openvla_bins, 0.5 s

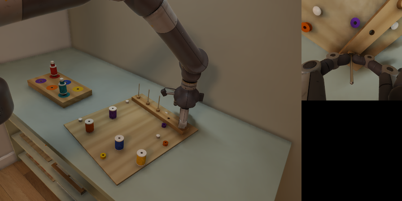R 130 93 919, -8 84 54, 13 -52 84, 2, tips 0 -15 158, 30 125 157, 0 11 161, -30 125 157. Base. Camera 606, 8 -84 -53

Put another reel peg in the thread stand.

129 114 119 128 128 128 0 128 129 126 128 119 135 128 124 124 128 120 134 128 128 128
